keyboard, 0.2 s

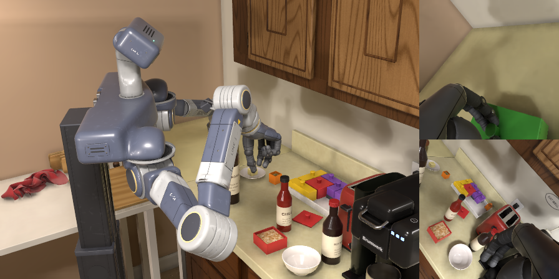R 97 555 1131, 0 100 0, 65 0 76, 22, tips 15 29 124, 24 65 125, 6 66 125, -10 40 66, -21 39 59. L 7 912 2112, 1 100 0, 3 0 -100, 11, tips 14 -33 124, 23 -58 125, 6 -59 125, -10 -43 56, -22 -42 51. Base. Camera 971, -2 39 92, 100 5 0

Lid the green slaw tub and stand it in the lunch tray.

R> s1 L> f6 s1 x11
